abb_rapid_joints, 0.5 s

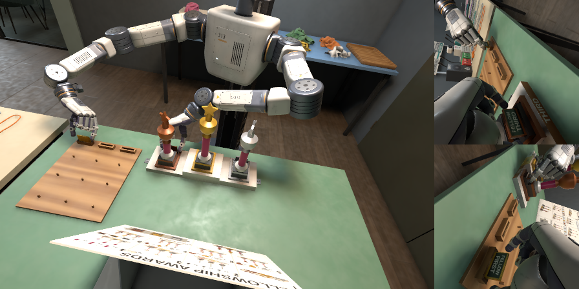R joints 72 46 -77 51 130 -68 -131, 684 -320 830, 54 20 -82, -34 94 0, 37, tips 15 11 124, 15 83 126, 6 43 74, -10 40 66, -21 39 60. L joints 89 27 -109 110 34 -48 28, 554 -9 838, 52 17 -84, -32 95 -1, 35, tips 14 -12 124, 14 -80 126, 7 -44 64, -10 -41 57, -22 -41 52. Torso joints 619. Base. Camera 1009 351 1417, -67 -26 -69, -46 88 12
T_ROB_R: MoveAbsJ [71.9,46.1,-77.3,51.2,129.9,-68.2,-131.2], vmax, fine, tool0;
T_ROB_R: g_MoveTo 37.3;
T_ROB_R: Set_thumb [15.1,10.8,124.4];
T_ROB_R: Set_index [14.7,83.0,125.8];
T_ROB_R: Set_middle [6.2,43.2,73.7];
T_ROB_R: Set_ring [-9.6,40.1,66.0];
T_ROB_R: Set_little [-20.9,39.1,59.7];
T_ROB_L: MoveAbsJ [89.1,26.9,-108.7,109.9,33.6,-47.6,27.9], vmax, fine, tool0;
T_ROB_L: g_MoveTo 35.0;
T_ROB_L: Set_thumb [14.4,-12.1,124.3];
T_ROB_L: Set_index [14.3,-80.1,125.6];
T_ROB_L: Set_middle [6.6,-44.2,63.9];
T_ROB_L: Set_ring [-9.8,-41.5,57.1];
T_ROB_L: Set_little [-22.3,-40.6,51.8];
Set_torso [619.3];
Set_base [0.0,0.0,0.0];

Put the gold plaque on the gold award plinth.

T_ROB_R: MoveAbsJ [71.1,45.6,-77.1,50.3,129.9,-68.0,-132.0], vmax, fine, tool0;
T_ROB_R: g_MoveTo 26.2;
T_ROB_R: Set_thumb [15.2,17.2,124.4];
T_ROB_R: Set_index [14.7,73.6,125.8];
T_ROB_R: Set_middle [6.2,43.5,73.5];
T_ROB_R: Set_little [-21.2,39.2,59.6];
T_ROB_L: MoveAbsJ [95.0,26.6,-104.2,118.7,40.0,-57.2,34.7], vmax, fine, tool0;
T_ROB_L: g_MoveTo 38.0;
T_ROB_L: Set_thumb [15.2,-9.5,124.2];
T_ROB_L: Set_index [15.3,-83.1,125.6];
T_ROB_L: Set_middle [6.6,-43.2,73.1];
T_ROB_L: Set_ring [-9.8,-40.5,64.1];
T_ROB_L: Set_little [-20.7,-38.6,58.9];
